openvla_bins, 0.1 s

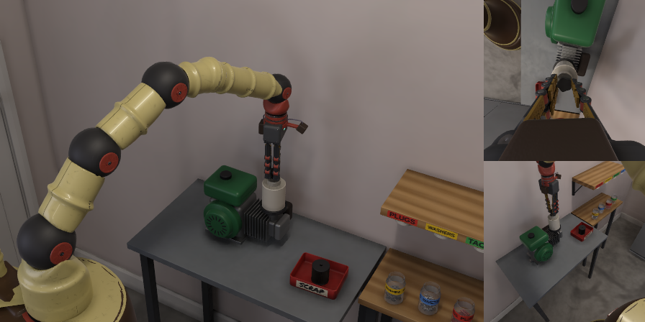R 98 26 2035, 0 82 57, 30 -54 78, 30. Camera 1483, -1 -82 -57

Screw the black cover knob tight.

128 128 128 128 128 128 33
